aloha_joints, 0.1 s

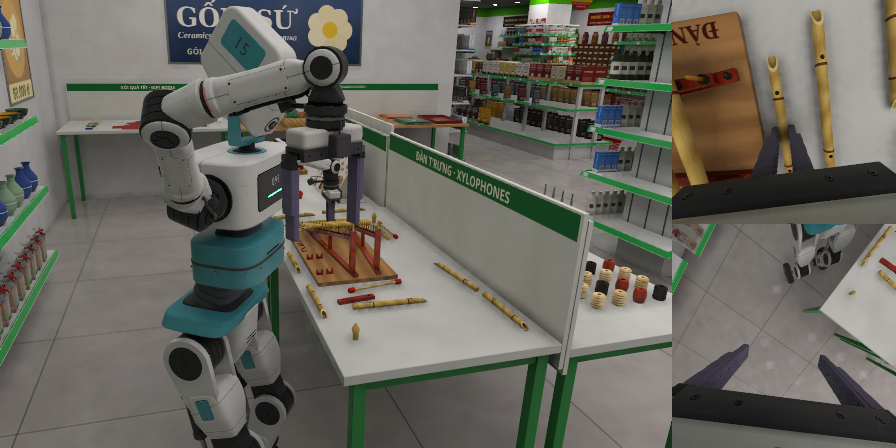R joints -17 138 27 70 -46 106 -145, 420 -429 448, 0 0 -100, 50 87 0, 128. L joints 96 113 -119 51 103 -70 -31, 52 799 13, 0 1 -100, -54 84 1, 17. Torso joints 383. Base. Camera 688 -1266 739, -27 91 -31, 96 29 2
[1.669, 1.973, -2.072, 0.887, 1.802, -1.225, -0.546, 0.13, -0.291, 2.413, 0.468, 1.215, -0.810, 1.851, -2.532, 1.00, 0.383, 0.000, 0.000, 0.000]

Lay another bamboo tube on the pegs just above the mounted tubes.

[1.655, 1.977, -2.050, 0.895, 1.796, -1.234, -0.542, 0.00, -0.291, 2.413, 0.468, 1.215, -0.811, 1.851, -2.532, 1.00, 0.383, 0.000, 0.000, 0.000]
